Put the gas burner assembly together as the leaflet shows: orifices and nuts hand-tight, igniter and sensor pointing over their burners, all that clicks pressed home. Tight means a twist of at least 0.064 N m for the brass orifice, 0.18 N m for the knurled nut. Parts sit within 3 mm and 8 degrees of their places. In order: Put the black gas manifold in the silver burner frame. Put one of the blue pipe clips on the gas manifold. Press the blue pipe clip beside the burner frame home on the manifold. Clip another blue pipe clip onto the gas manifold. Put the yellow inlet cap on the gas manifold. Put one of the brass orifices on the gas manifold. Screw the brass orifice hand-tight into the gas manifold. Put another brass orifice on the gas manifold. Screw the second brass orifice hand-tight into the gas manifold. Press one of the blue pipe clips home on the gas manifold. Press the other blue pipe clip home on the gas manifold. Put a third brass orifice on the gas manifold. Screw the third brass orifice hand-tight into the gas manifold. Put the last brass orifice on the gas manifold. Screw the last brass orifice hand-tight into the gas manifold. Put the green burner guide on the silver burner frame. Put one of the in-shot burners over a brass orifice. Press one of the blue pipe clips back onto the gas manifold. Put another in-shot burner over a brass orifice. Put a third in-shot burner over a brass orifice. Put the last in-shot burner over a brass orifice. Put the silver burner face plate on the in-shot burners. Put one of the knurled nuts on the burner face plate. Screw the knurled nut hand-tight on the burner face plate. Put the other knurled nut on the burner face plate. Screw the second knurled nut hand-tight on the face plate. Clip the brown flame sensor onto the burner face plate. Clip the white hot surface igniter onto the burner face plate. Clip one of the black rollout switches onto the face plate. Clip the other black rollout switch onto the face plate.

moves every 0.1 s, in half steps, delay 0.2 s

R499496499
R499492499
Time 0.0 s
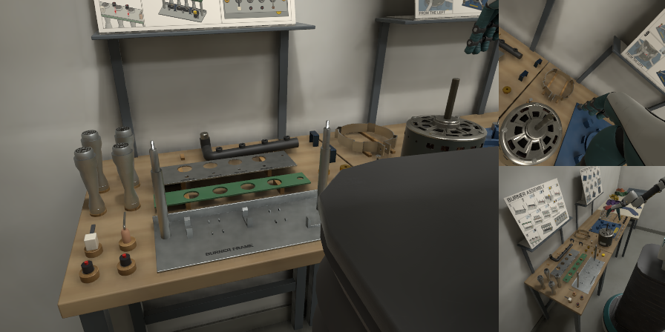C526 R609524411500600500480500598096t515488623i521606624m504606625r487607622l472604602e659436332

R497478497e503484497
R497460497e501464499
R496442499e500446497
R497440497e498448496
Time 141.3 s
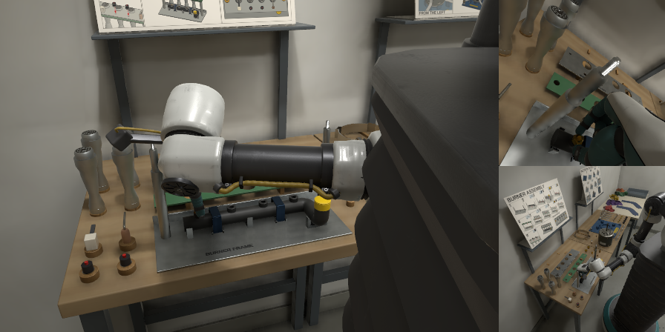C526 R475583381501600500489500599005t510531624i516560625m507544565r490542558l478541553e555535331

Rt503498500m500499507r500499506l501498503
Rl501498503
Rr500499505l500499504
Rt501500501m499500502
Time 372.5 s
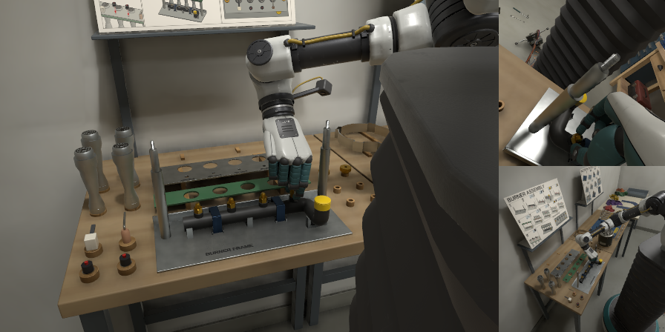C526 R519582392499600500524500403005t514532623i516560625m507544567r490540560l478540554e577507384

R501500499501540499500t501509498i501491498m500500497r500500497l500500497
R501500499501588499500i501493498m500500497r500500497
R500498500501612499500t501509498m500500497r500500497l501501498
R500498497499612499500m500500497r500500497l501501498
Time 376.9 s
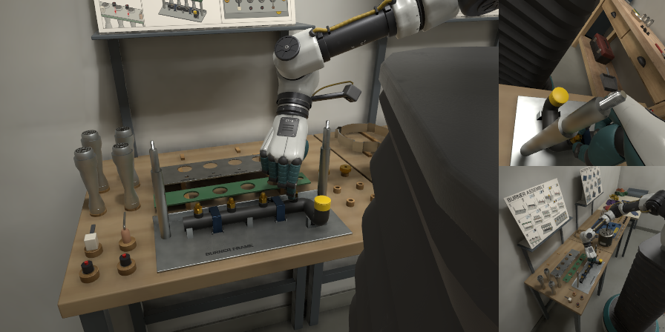C526 R518582392500600500469500405000t511535624i517557624m507544567r491541559l479540554e585492392

R503496494499492501500t500498500i500502500m500500502r500500502
R501496493500448500500t501498500i500502500
R501498496500418500500
R500498497500404500500
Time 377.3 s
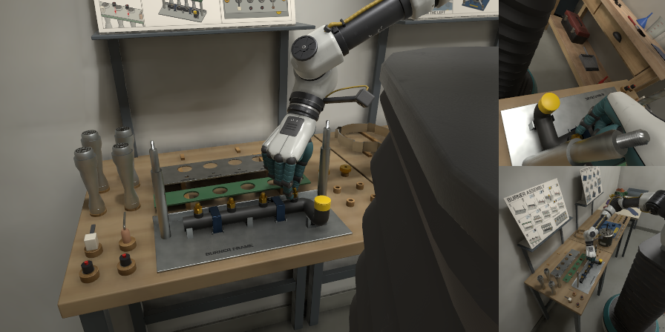C526 R518582392500600500446500416004t510533624i516559625m507544567r490541560l478540554e588482396

R500498497500398500500
R499496499501390499500
R499496499501382499500t504500500i499501500m500500503r500499502l501499502
R497496497501406499500t503503500i499500500m499500507r500499506l500499505
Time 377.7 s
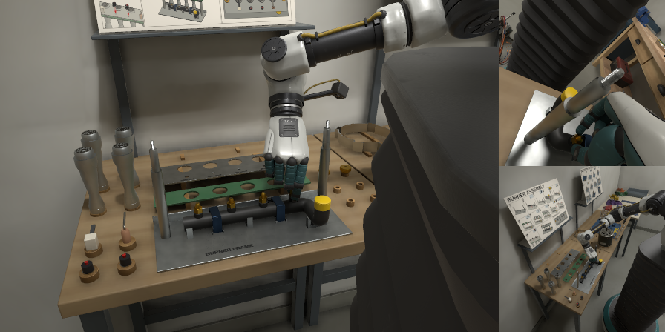C526 R519582392499600499506500400005t512531624i516560625m507544567r490541560l478540554e582500388

Rt503507499i500495499m499500505r500500504l500499503
R501498499503516497500t501512497i501491497m500500499r500501499l500500499
R503500500501574499500t501509497i501493498r500500497
R503498500500606497500t501507498i500496499m500500497r500500497
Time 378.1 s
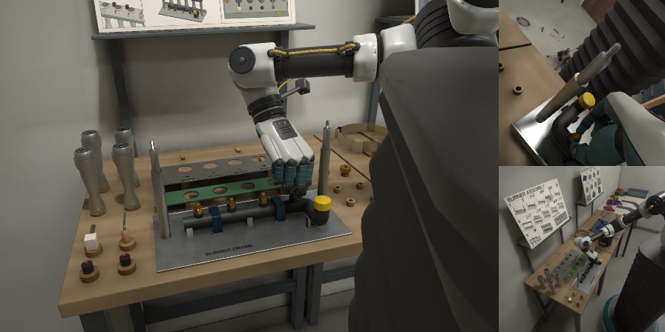C526 R518582392499600499553500415003t515533624i516559625m506544573r490540564l478539558e571514378

R503496500499614499500t503508498i500496499m500500497r500500497l501501498
R501496499500608500500t505510498i501493498m500500497l501501498
R500498497500604500500t505510497m500500497r500500497l501501498
R501498496499598501500t505509498i501494498l500500498
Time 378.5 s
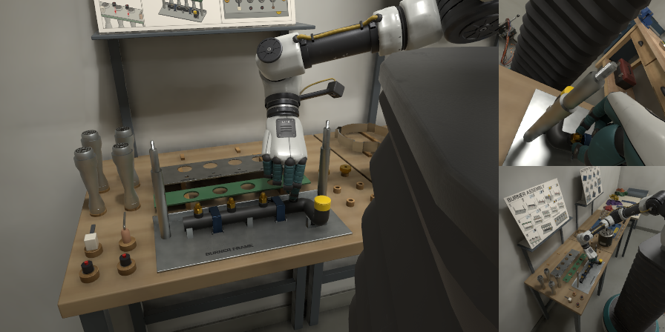C526 R518582392500600500500500400002t512534624i516558624m506544569r490540561l479540555e580502387

R501496496499570501500t502504499i500498499m500500499r500500499l500500499
Rt500499500i500501500m500500502r500500501l500500501
Rt500497500i500503500m500500502
hold
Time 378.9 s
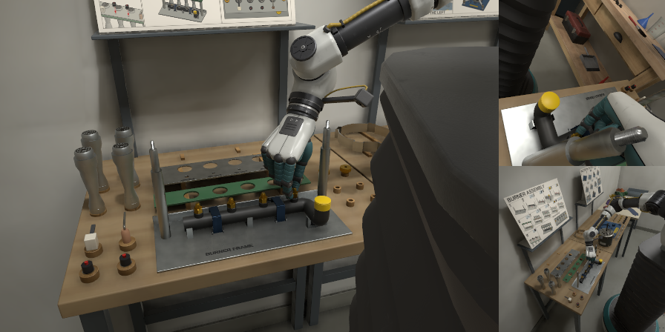C526 R518582392500600500441500419002t512534624i516558624m506544566r491540558l479540553e588483395

Rr500500501
hold
Rt501501500
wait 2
Rt502502499
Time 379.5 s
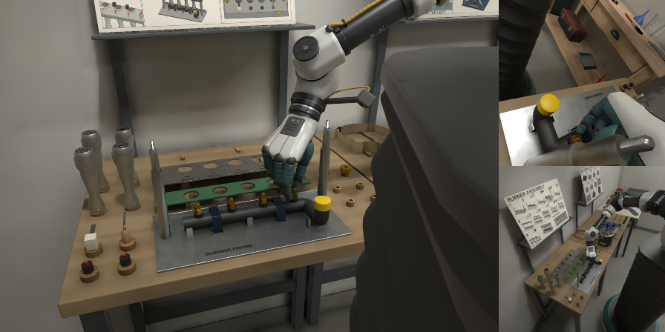C526 R518582392500600500440500420006t512531624i516561624m507544568r491540560l479540554e588481396

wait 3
R500498497500466500500t501502500
R500498497500430500500
R500498497500406500500t501502500
R500496497501398499500
R500496497501392499500
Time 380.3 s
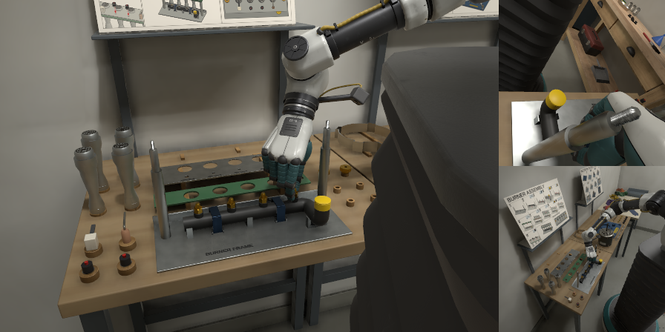C526 R519582392499600500464499407006t513531624i516561624m507544568r491540560l479540554e587488393

R499496499501386499500t500501500
R499498499501392499500t502499501i500499501m500499506r499500506l500499506
R497498497500428497500t502498501
R500498497500482497500t501500500i499501500l500499504
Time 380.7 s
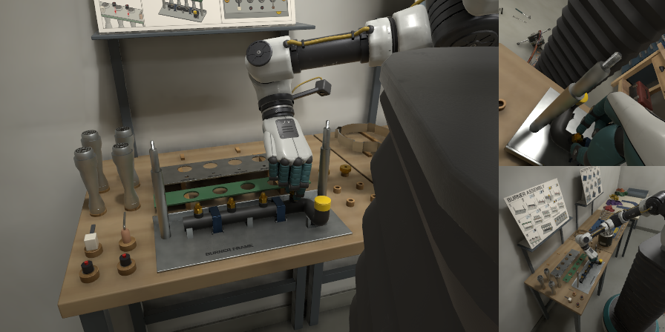C526 R519582392499600500535500406005t514532624i516561625m507544569r491540560l479540554e577507384

R501498499501546499500t500507499i500496499m500501500r500500501
R501498501501592499500t501511497i501492497m500500497r500500497l501500497
R500496500500612500500t502513497i502490497
R501496499499612499500m500500497r500500497
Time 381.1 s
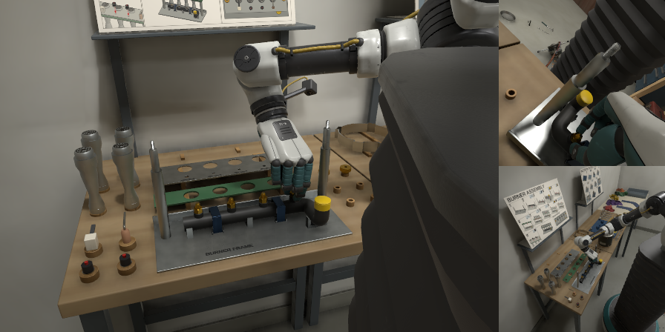C526 R518583392499600500536500407003t514533624i516559625m507544573r490540566l479539559e573512380

R500496497500606500500m500500497r500500497l501500498
R500496497500600500500m500500497l501500498
R498496496499586501500t503507498i501494498m500500499l500500499
R500496494499552501500t501502500i500499500m500500501r500500501l500500501
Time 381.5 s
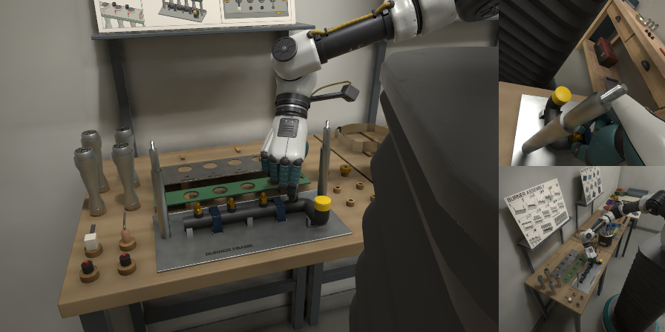C526 R518583392500600500466501406001t513534624i517558625m507543569r490540561l479539556e585494391

R500494494499510501500t500499500i499502500m500500502
R498496496500460500500t501498500i500503500
R500496497500426500500i500502500
R499498499500406500500i500501500
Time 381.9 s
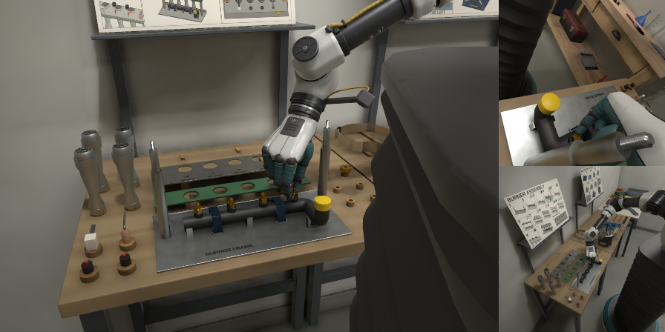C526 R519583392500600500441500420003t512533625i516559625m507543570r490540562l479539556e588482396

R500496497500396500500
R500498497500392500500
R500498497501384499500
R499496499501398499500t502502500i499501501m499500504r500500504l500500503
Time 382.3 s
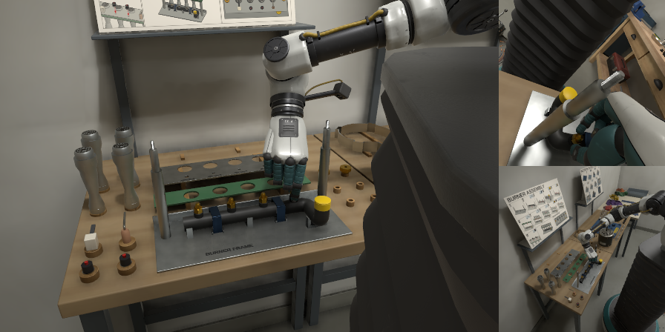C526 R519582392499600500492500400006t513531624i516561625m507544570r490540562l479539556e582499389

R497496497501438499500t502506499i499498500m500500503r500500503
R500498500501494499500t502501500i500499500m500500503r500500503
R501500499501556499500t501505499i500497499m500500501
R501498499500596497500t501509498i501494498m500500497r500501498l500500498
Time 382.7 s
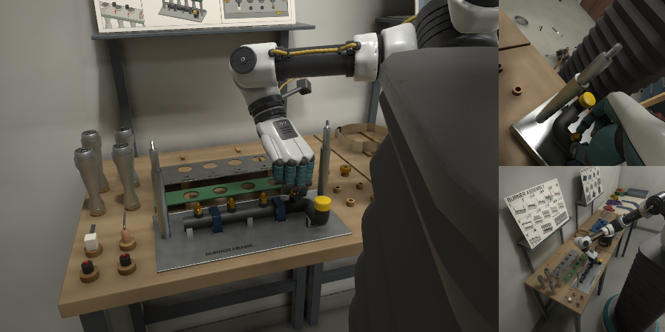C526 R519582392499600499553500415004t514533624i516560625m506543573r490540565l479539559e571514378

R501496499499612499500t501512497i501491497r500500497l501500497
R499496499500612500500m500500497r500500497
R500496497500604500500t503511497m500500497r500500497l501501498
R498496496499598501500t504511497i501491497m500500497r500500497l500500498
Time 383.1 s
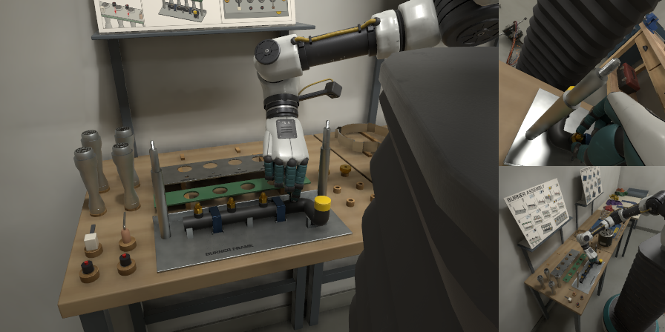C526 R519583392500600500505500400002t513534624i516559625m507544571r490540564l479539557e580503386

R498496496499580501500t502506499i501495499m500500499r500500499l500500499
R498494496499546501500t500501500i500499500m500500502r500500502l500499501
R498494496500498500500t500498500i500502500r500500502
R498496496500452500500i500503500
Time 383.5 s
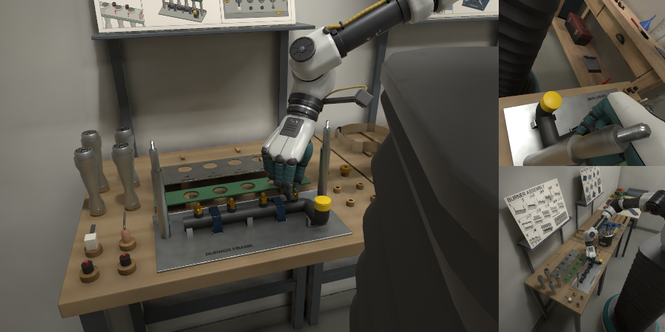C526 R519583392500600500441500419002t513534625i516559625m507544569r490540561l479540555e588484395

R498498496500420500500
R500498497500404500500i499500500
R500496497500398500500
R499496499500392500500t500501499i500499500
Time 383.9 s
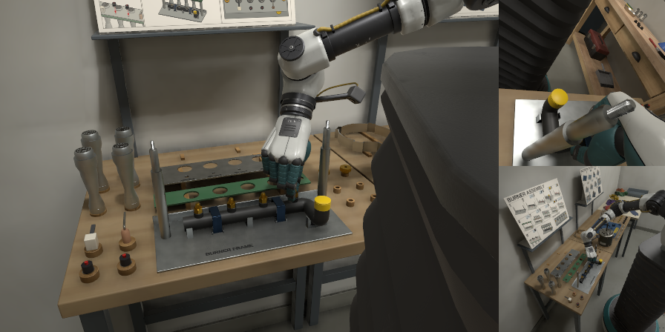C526 R519583392500600500463500407006t513531625i516562625m507544571r490540563l479539556e586490392

R499496499501382499500
R499496499501404499500t502504499m500500503r500500503l500500503
R500496497501448499500t502507499i500496499m500500502r500500502l500500502
R501498499501508499500t502511498i501492498m500500498r500501498l500501499
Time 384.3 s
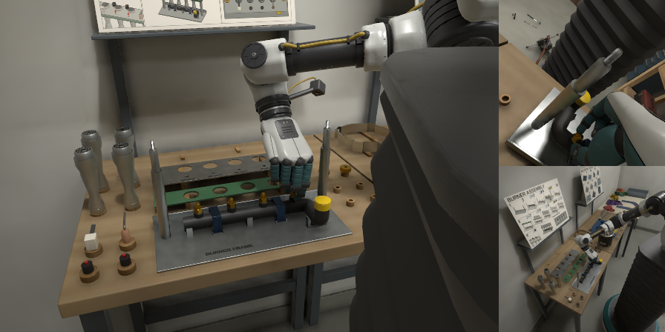C526 R519583392499600499542500409005t513532624i516561625m507544571r490540563l479539556e575509382

R501500499501568499500t502511497i502491497r500500497l501501497
R500500500501604499500t502511497m500500497r500500497
R501498499499612499500m500500497r500500497l501501498
R501498499500610500500m500500497l500500498
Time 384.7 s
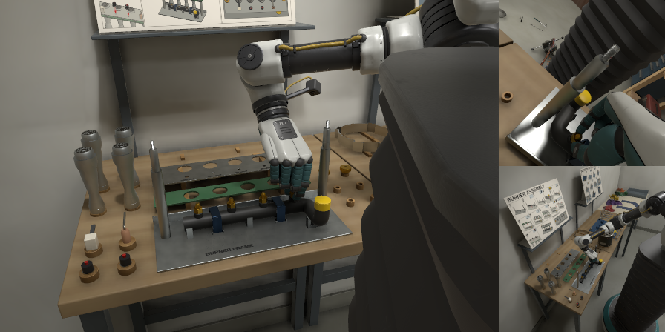C526 R518583392500600500529500404001t513535624i516559625m507544570r490540562l479540556e574511381

R500498497500604500500t504511497i500492498m500500497r500500497l500500498
R500498497499600501500
R500496497499574501500t502505499i500496499r500500499
Rt500499500i501501500m500500502r500500501l500500501
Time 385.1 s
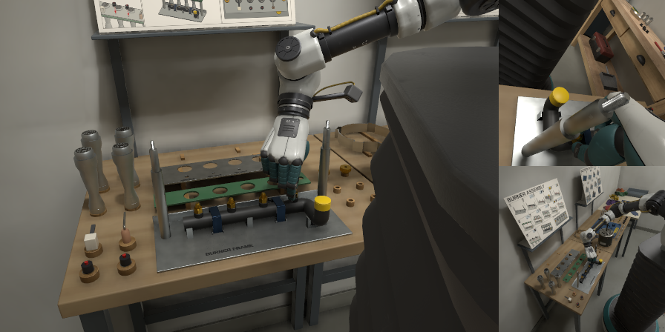C526 R518583392500600500460501408001t512535624i516559625m507544566r490540559l479540553e586492392

R500496494500488500500t501497500i501503500m500500502
R500498494500446500500t501498500r500500501
R500498494500418500500i500501500
R500498497500404500500i500499500
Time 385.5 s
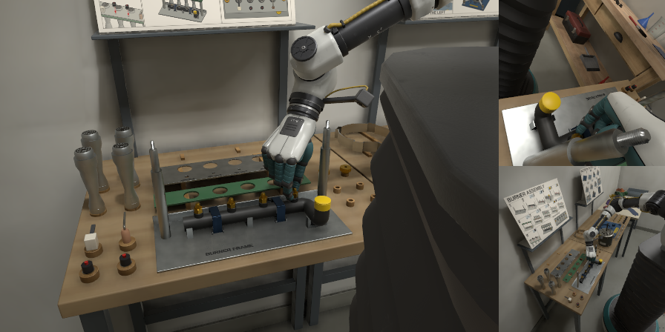C526 R519582392500600500446500416005t511532624i517561625m507544568r491540560l479540554e588483395

R500496497500402500500t501501500
R499496499500400500500
R499496499501422499500t503502500i499501500m499500506r499500506l500499505
R499498499501458499500t503506498i499497499m499500505r499500505l500499504
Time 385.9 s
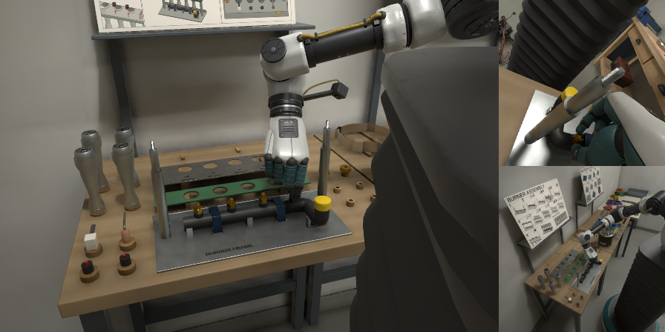C526 R519583392499600500506500400005t513532624i517560625m507544568r491540560l479540554e582500388

R499498499501508499500t502510497i500493498m500500501r500501501l500500501
R500498497501554499500m500500497r500500497l501501497
R501498499500584497500t501510497i501494498r500500497
R501496499499596499500t502510497i501494498m500500497r500500497l501501498
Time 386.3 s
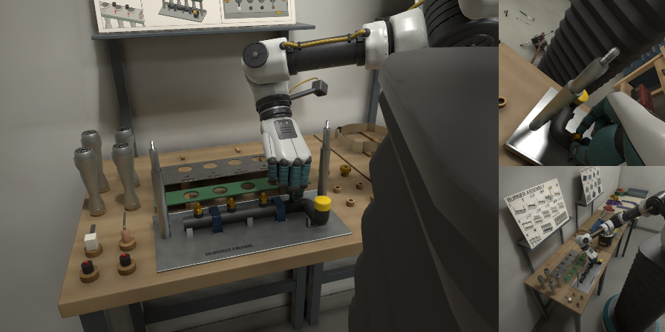C526 R518583392499600500524500403003t515533624i516559624m506544571r490540563l478539557e576508383

R500496497500600500500m500500497r500500497l500501498
R500496497501598501500m500500497l500500498
R498496496499580501500t502506499i500497499m500500499r500500499l500500499
R498496496499546501500t500501500i500499500m500500502r500500501l500500501
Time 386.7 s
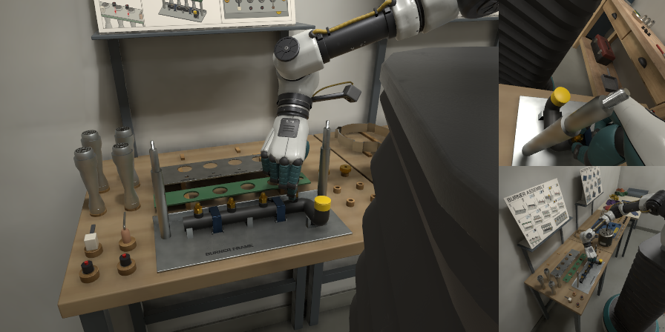C526 R519583392501600500462500407002t512534623i516558624m506544567r490540559l479541554e585493391

Rt500498500i500502500
Rt501497500i500503500
Ri500503500r500500501
R499496499i500501500
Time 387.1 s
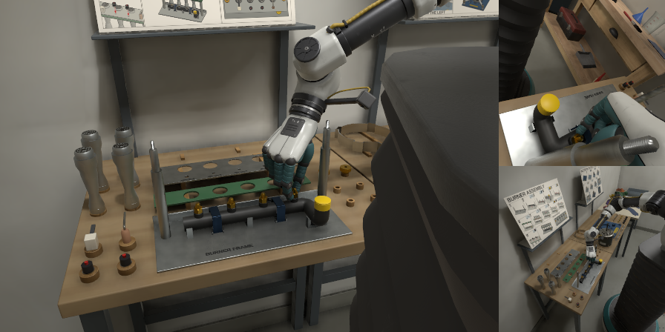C526 R519583392500600500438500421005t511532624i516559624m506544569r490540560l478541554e588481396

hold
hold
Rt501499500i499502500m500500502r500500502l501499502
Rt502498500i499504501m500499503r500500503l501498503
Ri499504501m500499503r500501503
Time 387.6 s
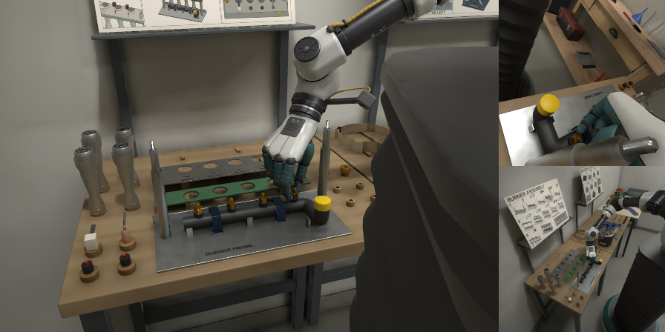C526 R519583392500600500438499421007t513530624i516561624m506544569r490540561l478541555e588481396

Rt501498501m500500502r500500502l500500502
Rm500500502r500500502l500500502
R499498499500496500500i500501500m500501502
R500498497500470500500t501500500r500500501
R500498497500436500500
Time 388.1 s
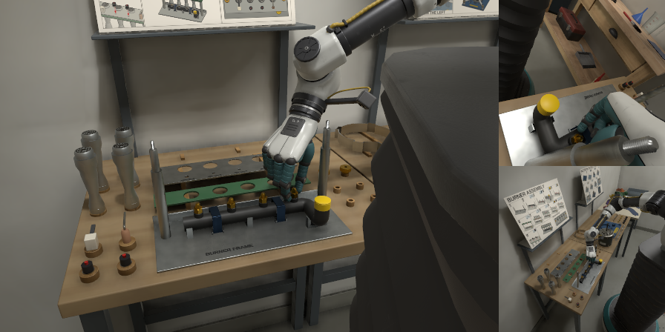C526 R519583392500600500438500421012t514527624i515565625m507543573r490540565l479539558e588481396

R500496497500414500500
R500496497500408500500
R500496497501406499500
R499498499501404499500t500502500i500498500
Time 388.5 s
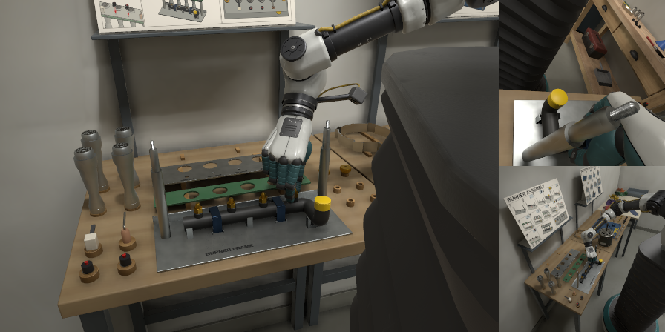C526 R519583392499600499468499405012t515527624i515566625m507544574r490540566l479539559e586492392

R499498499501404499500t500505499i500497499
R500498497501410499500t500502500i500498500
R500496497501438499500t500505499i500496499m500500499
Rt500499501i500500501m499500500
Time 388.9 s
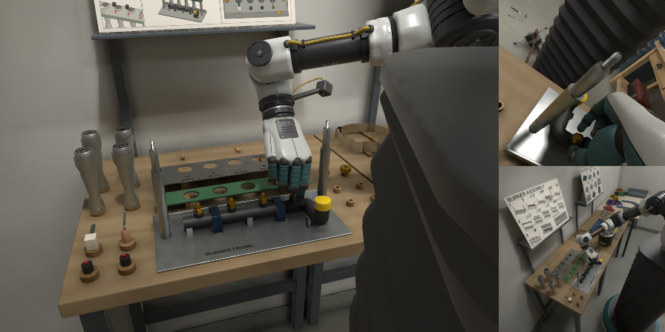C526 R519583392499600499523500403011t515528624i515565625m507544574r490540566l479539559e575509383

Rt500504499i500497499
Rt501510497i501492498m500500497r500500497l500501498
Rt501515495i502487496l501500497
Rt502515495i502487496m500500497r500500497l501501497
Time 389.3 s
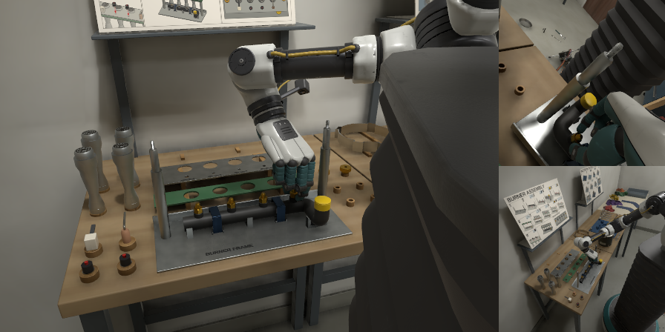C526 R519582392499600500555500416006t515532624i516563625m506544574r490540566l479539559e571514378

Rm500500497r500500497l501501498
Rm500500497l500500498
R500498497500514500500t501515495m500500497r500500497l500500498
R500498497500530500500m500500497l500500498
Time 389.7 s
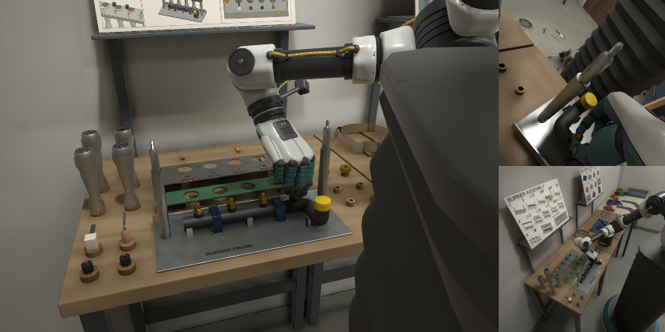C526 R519583392500600500555500416001t515535623i516559624m506544570r491540562l479540556e571515378

R500498497500542500500m500500497r499501497l500501498
R500498497500544500500
R500498497500544500500t503515495m500500497l500501498
R500498497500544500500
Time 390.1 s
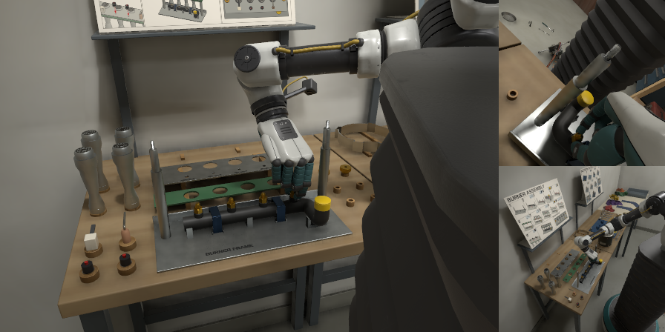C526 R519583392500600500541500409001t514535623i516558624m506544566r490540559l479540553e573511380

R499496499500546500500t504515495m500501498r500501499l500501499
R499496499499544501500
R500498497499530501500
Rt503512496i501491497r500501499
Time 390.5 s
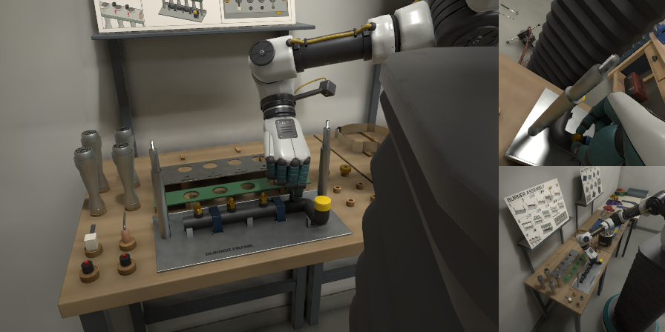C526 R519583392500600500516500401001t514534623i516558624m506544563r490541557l478541551e578505385

Rt501505499i500497499r500501500
Rt500499500i500501500r500499500
Rt500497500i500503500
Ri500504500
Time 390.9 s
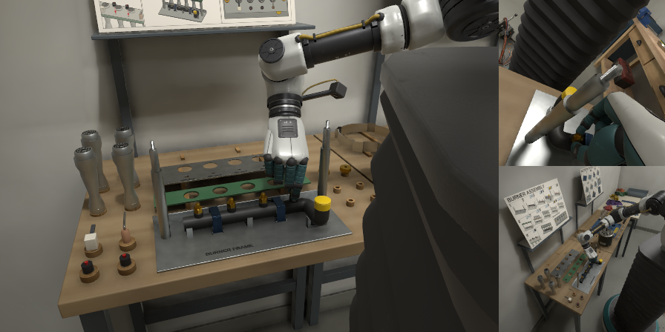C526 R519583392500600499499499400003t514533624i516558624m506545563r490542556l478542551e581501387

Ri500503500
R499496499i500501500
Ri500499500
Ri500499500
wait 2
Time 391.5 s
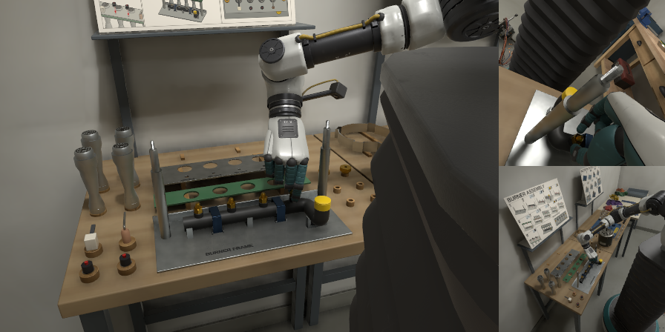C526 R519583392500600499499499400007t514531624i516562624m506545563r490541557l478542551e581501387

R499498499501488499500t501500500i499503501m500499511r500499509l501497508
R499498499500478500500t502505499i500498500m500498510r500499508l501497507
R497498497500482500500t501503501i499499501m500499509r500500507l500498507
R499496499t501498501i500498501
Rt500497501i500498501l500500501
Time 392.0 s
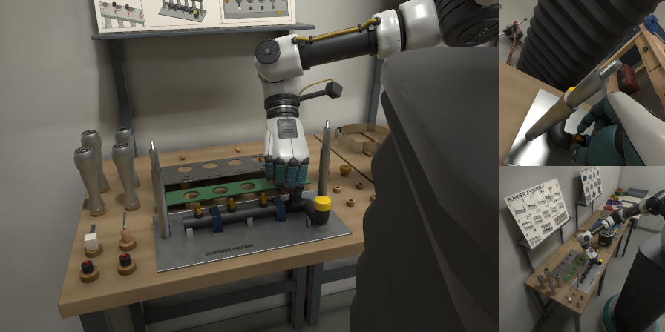C526 R519583392500600500506500400006t515531623i516563625m507543571r490540563l479539557e580503386

Rt500502499i500498499
Rt500511497i501492497m500500498r500500499l501501498
Rt501517495i502487495m500500497r500500497l501500497
Rt502518495i503485495m500500497l501500497
R500496497500502500500m500500497r500500497l501500497
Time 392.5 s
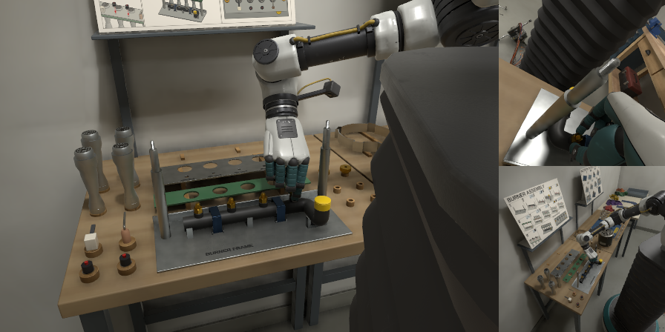C526 R519583392500600500509500400003t515533624i516559625m507543574r490540565l479539559e579504386

R500496497500516500500t502516495m500500497r500500497
R500498497500532500500m500500497l500500498
R500498497500542500500m500500497r500500497l500500498
R500498497500544500500
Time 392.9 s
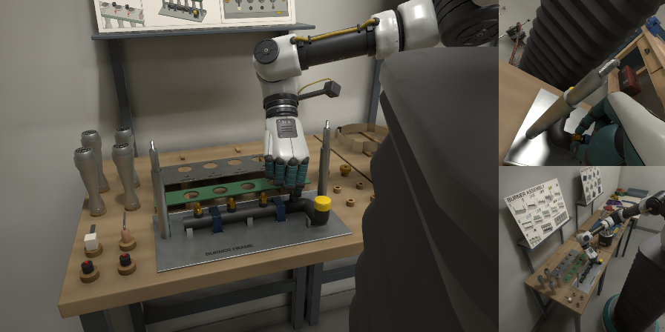C526 R519583392500600500506500400001t515534624i517558625m507543570r490540561l479539555e580503386

R500498497500544500500t504516494m500500497r500501497l500501498
R500498497500544500500
R499498499500544500500t505517494m500500497
R499496499500542500500m500501498r499501499l500501499
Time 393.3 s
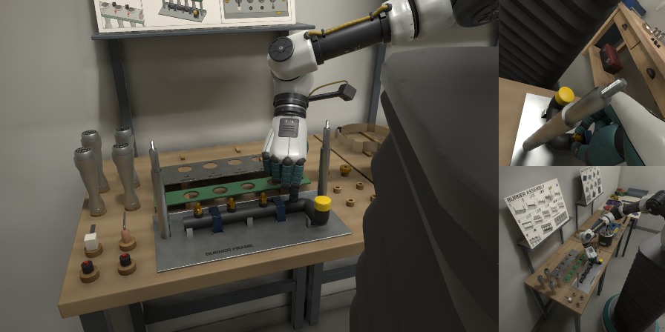C526 R519583392500600500478500403001t513534624i517557625m507543566r490540558l479540553e584495390

R500496497500528500500
Rt504513496i500490496r500501499
R498498496t501504499i500496499r501500500
Rt500499500i500501500m500499501l500499501
